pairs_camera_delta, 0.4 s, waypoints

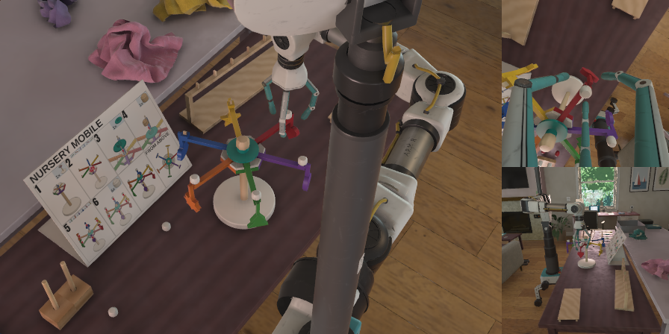R 90 -118 1796, 0 61 80, 74 54 -41, 75, tips 0 -44 200, 38 22 200, -38 22 200. Base. Camera 1574, -1 -61 -79

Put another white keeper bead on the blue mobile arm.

position x=-46 y=-29 z=-81 rotation rx=-0.2 ry=+0.2 rz=-0.2 grip=-28 thumb thumb_x=+0 thumb_y=+14 thumb_z=+0 index index_x=-12 index_y=-7 index_z=+0 middle middle_x=+12 middle_y=-7 middle_z=+0 | base forward=+0 left=+0 turn_left=+0.0
